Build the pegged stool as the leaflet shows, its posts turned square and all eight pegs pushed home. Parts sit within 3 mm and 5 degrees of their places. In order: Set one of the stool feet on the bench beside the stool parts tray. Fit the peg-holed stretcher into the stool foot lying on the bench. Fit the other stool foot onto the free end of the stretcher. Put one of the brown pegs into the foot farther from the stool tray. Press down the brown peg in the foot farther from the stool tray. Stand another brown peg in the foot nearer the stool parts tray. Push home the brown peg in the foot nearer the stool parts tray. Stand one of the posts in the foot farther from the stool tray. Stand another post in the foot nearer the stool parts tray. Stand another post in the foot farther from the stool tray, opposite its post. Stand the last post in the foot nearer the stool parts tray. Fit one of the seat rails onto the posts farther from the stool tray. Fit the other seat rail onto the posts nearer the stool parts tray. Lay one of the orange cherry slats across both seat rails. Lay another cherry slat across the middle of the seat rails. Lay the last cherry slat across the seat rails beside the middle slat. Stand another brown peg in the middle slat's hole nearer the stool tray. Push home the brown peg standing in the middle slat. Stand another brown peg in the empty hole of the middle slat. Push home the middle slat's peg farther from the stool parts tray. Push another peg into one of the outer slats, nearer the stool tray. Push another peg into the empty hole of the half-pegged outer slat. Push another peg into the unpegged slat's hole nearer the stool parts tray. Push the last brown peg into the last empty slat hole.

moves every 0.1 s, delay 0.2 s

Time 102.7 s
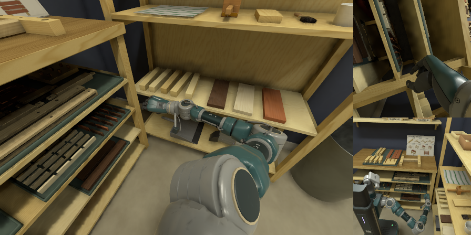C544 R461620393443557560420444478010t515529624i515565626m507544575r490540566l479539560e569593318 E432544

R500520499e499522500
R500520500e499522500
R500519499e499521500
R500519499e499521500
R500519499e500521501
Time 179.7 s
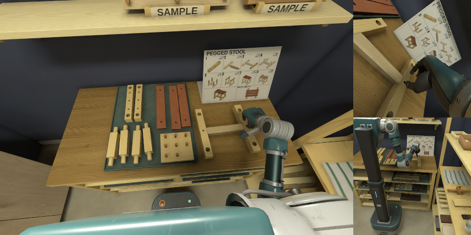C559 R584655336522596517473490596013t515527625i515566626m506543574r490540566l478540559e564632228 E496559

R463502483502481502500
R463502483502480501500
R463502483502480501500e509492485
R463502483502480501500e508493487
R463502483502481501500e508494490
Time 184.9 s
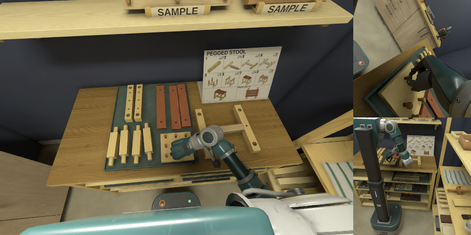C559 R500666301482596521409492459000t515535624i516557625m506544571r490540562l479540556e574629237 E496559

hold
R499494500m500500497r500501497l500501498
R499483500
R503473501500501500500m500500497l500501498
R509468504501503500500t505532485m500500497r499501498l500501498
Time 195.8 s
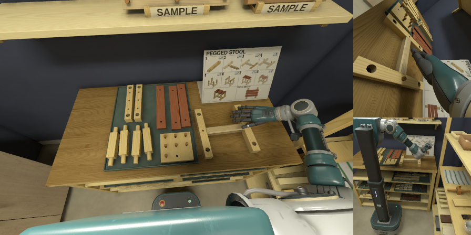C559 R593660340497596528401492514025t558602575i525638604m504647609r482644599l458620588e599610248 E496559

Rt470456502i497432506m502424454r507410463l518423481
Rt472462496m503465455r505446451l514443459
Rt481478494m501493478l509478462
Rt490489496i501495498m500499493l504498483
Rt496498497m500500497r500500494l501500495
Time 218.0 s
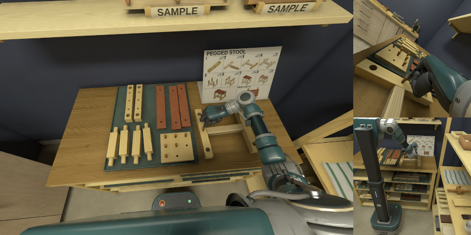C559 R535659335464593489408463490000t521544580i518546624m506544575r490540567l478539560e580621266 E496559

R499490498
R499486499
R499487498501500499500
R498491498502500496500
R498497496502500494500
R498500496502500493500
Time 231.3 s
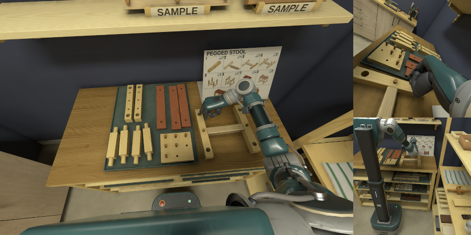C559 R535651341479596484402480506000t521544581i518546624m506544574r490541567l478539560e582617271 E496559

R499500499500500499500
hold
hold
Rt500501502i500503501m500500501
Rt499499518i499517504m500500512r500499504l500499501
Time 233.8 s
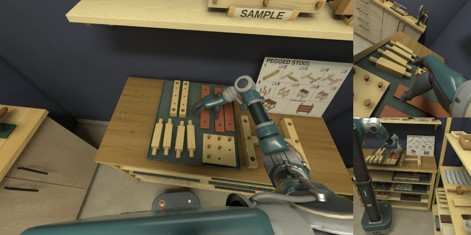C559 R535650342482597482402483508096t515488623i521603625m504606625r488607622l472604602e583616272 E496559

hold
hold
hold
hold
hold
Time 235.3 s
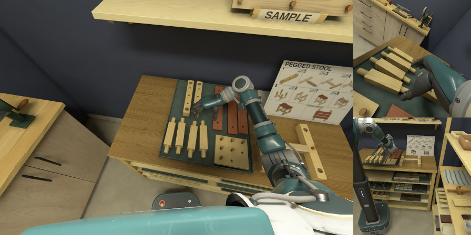C559 R531651342483596479402485509092t515493624i521598627m504601625r488602622l472601604e580617274 E496559

R454510487486502494500t500513500i500489500m500488500r500488500l501491502
R457513487487502495500t500514500i500489500m500488500r500488500l500489501
R464515489489501495500t500505500m500494500r500493500l500492500
R476516492492501497500t500508500m500498500r500495500l500494500
R487515495t500499500i500498500m500498500l500498500
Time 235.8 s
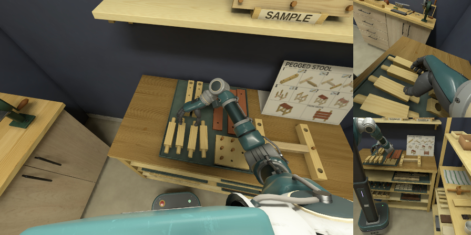C559 R512655335491590458401496514055t515513624i521582626m504581625r488583622l473586609e569620279 E496559

R496510497499501500500t500503500i500495500m500496500r500497500l500496500
R499504499t501510498i500492499
Rt500501500i500498500m500499500
Rt500507499i500496499m500497499
Rt499496501i500502500m501500500
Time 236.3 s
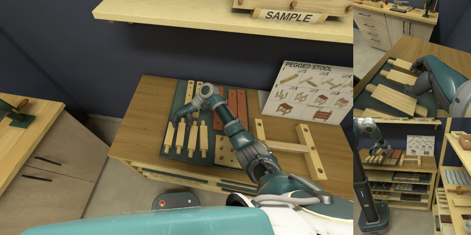C559 R505661333493587451401500516042t515519624i521575625m504576625r488577622l473579609e564621280 E496559

Rm500500501
Rm500501501
Rt500498500
hold
R499502498t500501500i500499501m500499500r499498500l500499500
R498507496500499500500
R498511495l500499500
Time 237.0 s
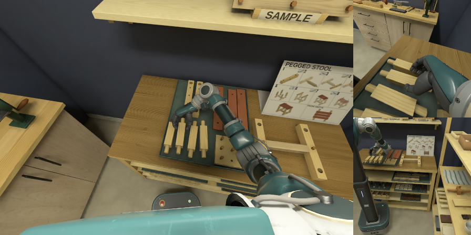C559 R505661334492587451401500516042t515519624i521575625m504575626r488576622l473578609e564621280 E496559

R498510496
R497507498t500494500i500505500m500505500r500505500l500505500
R495503500
R495501500r500508500l500503500
Rr500506500l500502500
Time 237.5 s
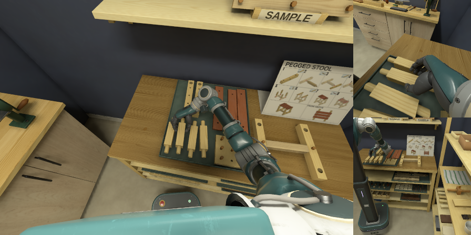C559 R505665333493587451401500515042t515519624i521575626m504575626r487574621l472578609e563622280 E496559

R499500499r500505500l500501500
R502498498r500506500
R503498498t500502500i500499500m500499500r500498500l500495500
Rt501512499i500494499m500497499r500495500
R500499499t502525495i500487498m500493498
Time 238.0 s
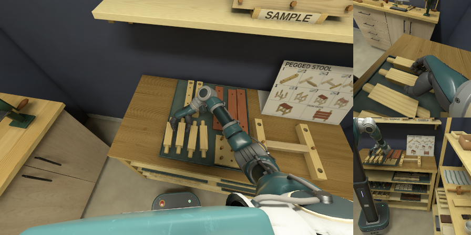C559 R504665333493587451401500515051t515514624i521579626m504579626r488580621l472582609e562622280 E496559

Rt503537488i500480495m500489497
Rt500497500i501500500m500500501
R499499499t499482504i500508501m500502501
Ri500512503m500504502
Ri500505501
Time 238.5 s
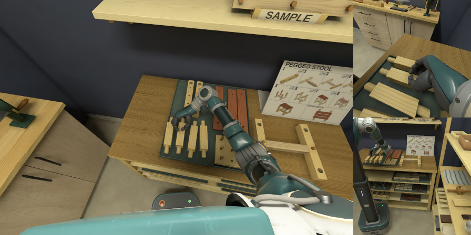C559 R505665333493587451401500515009t517543618i521563623m504571624r488576621l472577609e563622280 E496559

hold
hold
R499501499
R499504499
R499507499
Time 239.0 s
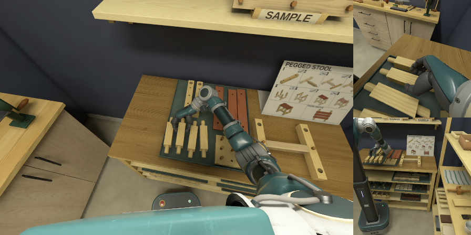C559 R505665333493587451401500515041t515519624i521575625m504575626r488576621l472577609e563622280 E496559

R499508498
R499508498
R499509498
R498508498r499502501
R498505498499499499500m499503500
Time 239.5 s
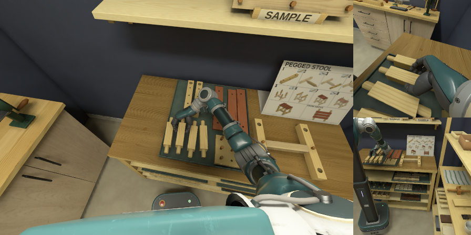C559 R505668333492587452401499515040t515519624i521575625m504573625r488574621l472577609e562622280 E496559

R497502499r499503501
Rt500505500i500495500m500496500r499495500l500494500
hold
Rt499500500i500495500r500495500l500495500
Ri500495500m500503500r500495500l500495500
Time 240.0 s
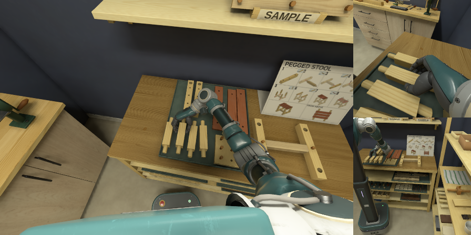C559 R505669333492587451401500515037t515520624i521573625m504570625r487571622l472574609e562622280 E496559

R499501498500500499500i500495500r500495500l500495500
Rt500501500i500497500r500499500l500495500
Rt501516497i500494498m499497500r500498499
Rt502531492i499487496m500493499r501496499
Rt504541485i499481493m500490497r501494498
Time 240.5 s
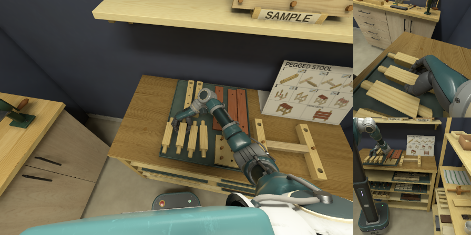C559 R505669333493587451401500515036t515517624i521568626m505569624r487567622l472567609e562622280 E496559

Rt503539486i499480493
Rt503539486i500478493m500489497l500498500
hold
Rt502539485
Rl501498500
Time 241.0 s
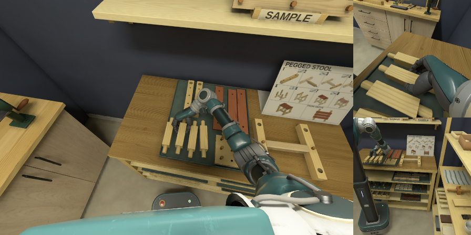C559 R505669333493587451401500514032t516521624i521568625m504567625r488566622l472566609e562622280 E496559

hold
R500499498
R499491498
R499480499t501537487i498480493m500490496r500495499
R501469500t500529491i498484495m500492497r500496499
R506464500501502498500i499484495
R521468501504505495500t500532490i500482495m501491497
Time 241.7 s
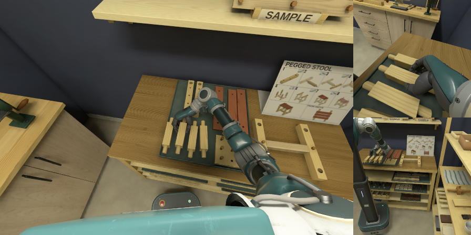C559 R505666332493587451401501514032t516521624i521568626m504567625r488566622l473565609e563622279 E496559

R537475502507509491500t501536487i500480493m501490496r501495499l500498500
R549482502508511489500t501540485i500478492m501489496
R551485502509512488500
R551487502509512488500r500494498
R551486503509512487500
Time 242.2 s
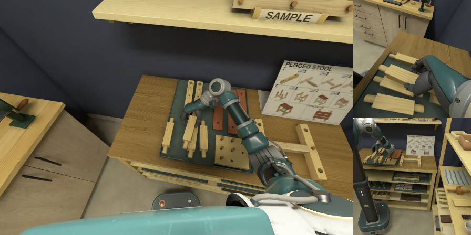C559 R519652334498591459404509525032t516521624i521568625m504567625r488566622l472564610e575619276 E496559

R551486503509511487500
R552487503510511487500e529486481
R552488502510512488500
R551487503510512488500
R551486503509512487500
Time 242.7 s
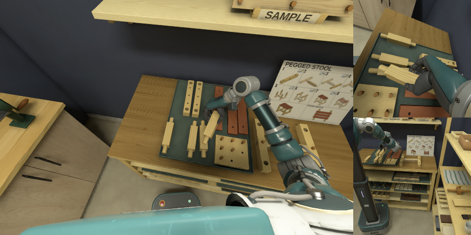C559 R545646336511596473415523547032t516521624i522568625m505567625r487566622l473564610e592612266 E496559

R551487503509512487500
R551488503509512487500
R551488503510512487500
R551488503510511487500e515485481
R551488502509511487500e513487481
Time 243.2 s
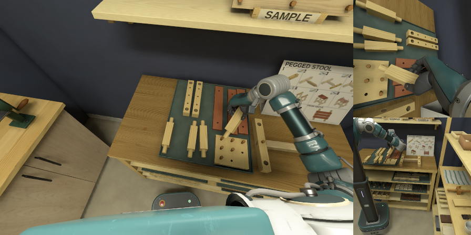C559 R572640338527595485433530568032t516521624i522568625m505567625r487566622l473564610e604603256 E496559

R550489501509512487500
R550489502510512487500t500540485
R550490501510511487500
R550491501509511487500
R550492500509512486500
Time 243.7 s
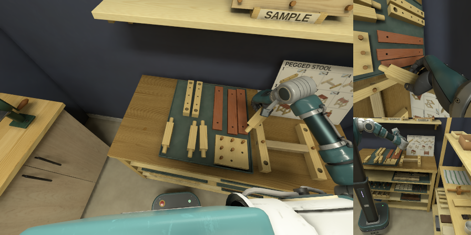C559 R599635340545589492456529585032t516521624i522568625m505567625r487566622l473564610e610596247 E496559

R549494499509512486500
R549495498510511486500
R548497497510511486500
R548499495509511486500
R547501493509511486500
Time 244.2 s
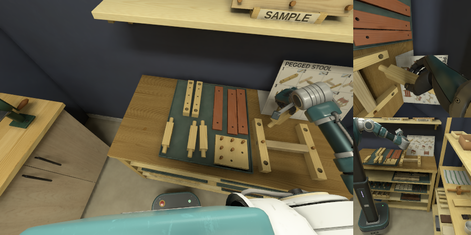C559 R625631340563578495480522595032t516521624i522567625m505567625r487566622l473564610e612594240 E496559

R547503492509511486500
R545506490509510486500
R544507490508510486500
R540508490507509487500t499540485
R531509492506507489500
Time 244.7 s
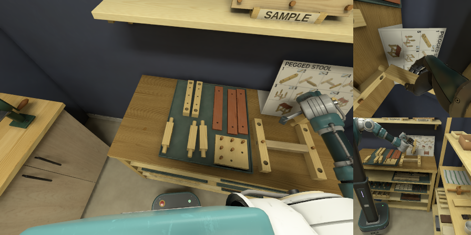C559 R650632337578562492503509600032t516521624i522567625m505567625r487566622l473564610e609599235 E496559

R521509494504505493500
R510506496502502496500
hold
hold
hold
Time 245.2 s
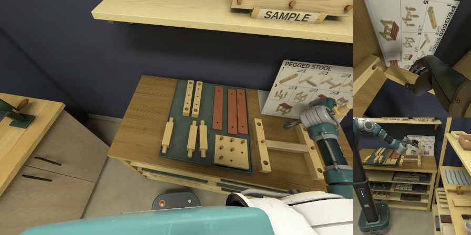C559 R665636334585551487515499599032t516520624i522567625m505567625r487566622l473565610e604605235 E496559

hold
R499502500499501500500
R500504500498501500500
R500505501497501500500
R500504500497500500500
R500505500497500500500
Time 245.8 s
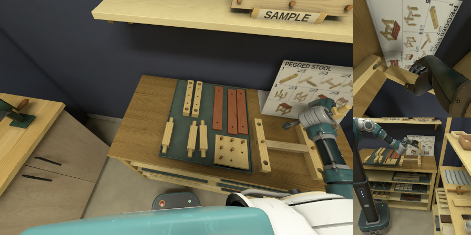C559 R665637334585550486515501599032t516520624i522567625m505567625r487566622l473565610e604605235 E496559

R500505500497500500500
hold
R499500499
hold
hold
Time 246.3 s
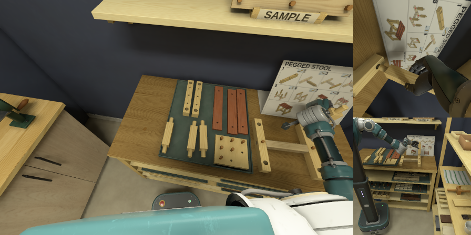C559 R666639335585550484516506599032t516520624i522567625m505567625r487566622l473565610e605605238 E496559

Rt498540485i498479493r501495499l501498499
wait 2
R499500499
R499502499499501500500
R499504499
R499505499
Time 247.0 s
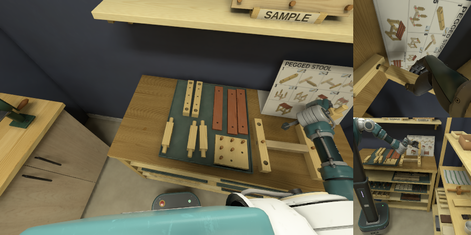C559 R666640335585550484516506599032t515521624i520568625m504567625r488566622l473565609e604605238 E496559

R499505499
R499505499
R499506498
R499508498
R500510498
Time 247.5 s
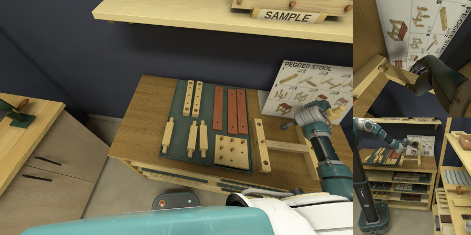C559 R666642335585549483516506598032t514521624i519567625m504567625r488566622l472565609e604606239 E496559

R500499498
Rt503539486r501493498l501497499
hold
hold
hold
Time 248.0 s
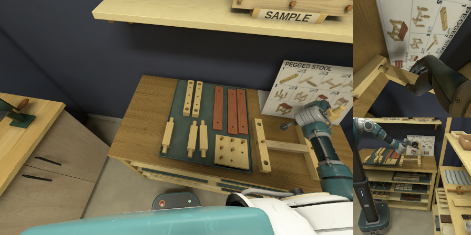C559 R666642335585549483516506598032t513520624i519567625m505567625r488567622l472565609e604606239 E496559

R499500499
R500498499t503540485i501480493r500494498l500498500
R500495499
R500494499
R499495499
hold
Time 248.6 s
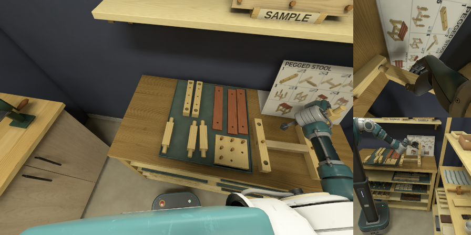C559 R666642335585550482517507598032t514521624i520567625m505567625r488566622l472565609e604606239 E496559

hold
hold
hold
R498497499500500501500
R497496498501500502500
hold
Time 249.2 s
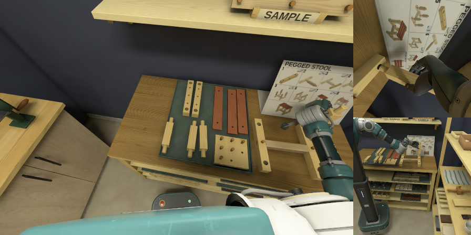C559 R666641335585550482516507598032t514521624i520567625m505567625r488566622l472565609e604605238 E496559

hold
hold
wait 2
R499500499
R499502499t503540485l499498500
R500504499
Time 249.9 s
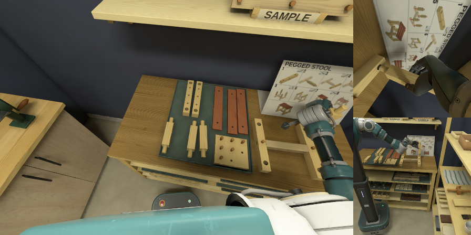C559 R665640334584551483516506598032t514521624i520567625m505567625r488566622l472565609e604605238 E496559

R499505499
R499505499
R499506499
R499508498499500501500
R500510498
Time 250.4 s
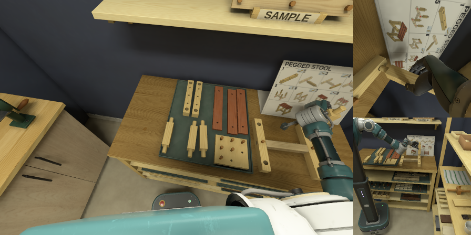C559 R666642335584551483516506598032t515520624i520567625m505567625r488566622l471564609e604606239 E496559

R500499499500500501500
hold
R500500499500500500500
hold
hold
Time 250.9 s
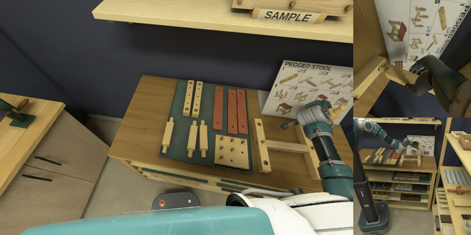C559 R666642335584551483516506599032t514520624i520567625m505567625r488566622l471564609e604606239 E496559

hold
R499497499
R499495499
hold
R499496499
hold
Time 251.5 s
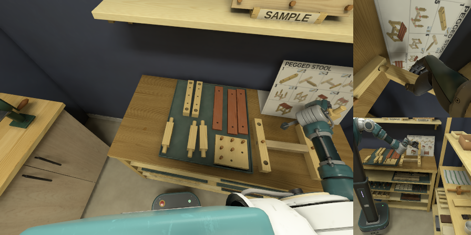C559 R665641335584551483516506598032t515520624i520568625m505567625r488566622l471564609e604606239 E496559

Rl501499500
hold
hold
R499497498499499500500
R499496497498499500500
hold
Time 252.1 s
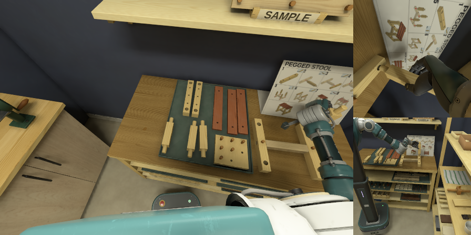C559 R665641335584551483516506598032t515520624i520568625m505567625r488566622l472564609e604605238 E496559

hold
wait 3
R498500499
R499502499
R499504499500500501500
R499505499
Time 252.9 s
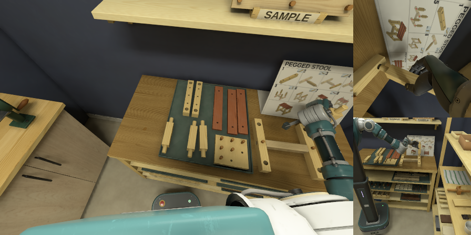C559 R665640335584551483515508599032t515520624i520568625m505567625r488566622l472564609e605604238 E496559

R499505499
R499505499
R499504499
R498505498
R499505498
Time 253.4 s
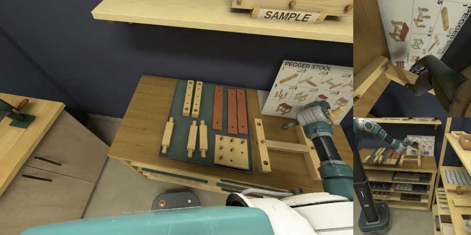C559 R666643335584552483515508598032t515520624i520568625m505567625r488566622l472564609e604605239 E496559

R499505499
R499504499
R499505499
R499505498
R499505499
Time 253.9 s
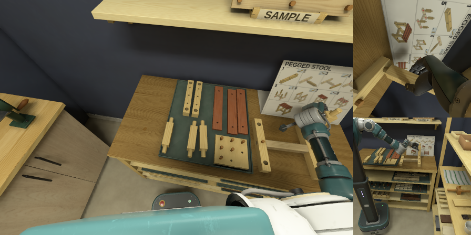C559 R666646335584552483515508598032t515520624i520568625m505567625r488566622l472564609e603607239 E496559

R498504499i501480493m500489495r499495499l501498499
R498505499
R499505499
R499505499
R499504499
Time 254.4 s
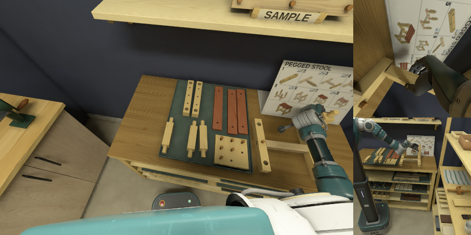C559 R665649335584552483515508598032t516520624i521567625m505567625r486566622l473564609e602608239 E496559

R499504499
R499504498
Ri499481494
hold
hold
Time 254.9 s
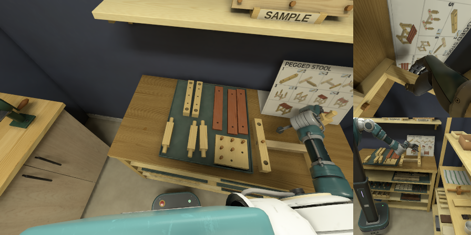C559 R666651335584551483515508599032t515520624i521567625m505567624r486566622l473564609e602609240 E496559

R499499500500500500500
hold
hold
R499500499
hold
R499499499m500489496r501494498l500498500
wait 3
Rt501533490i500484496m500491497r501496499l500498500
Rt500513498i500494499m500497499r500498500l500499500
Rt500499500i500501500m500501500r500501500l500501500
Rt500499500m500501500r500501500
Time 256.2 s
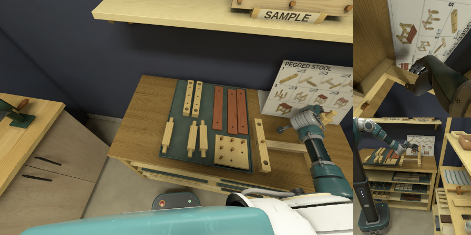C559 R666651335584552483515508599032t515520624i521568626m504567625r487566622l472564609e601609240 E496559

Rt500499500i500502500m500502500r500502500l500503500
Rt500499500i500502500m500502500r500503500l500503500
Rt500497500i500505500m500505500r500506500l500507500
Rt500497499i500506499m500506500r500510499l500512500
Rt500499500i500505500m500506501r501508499
Rt500501500m500503500r501504500
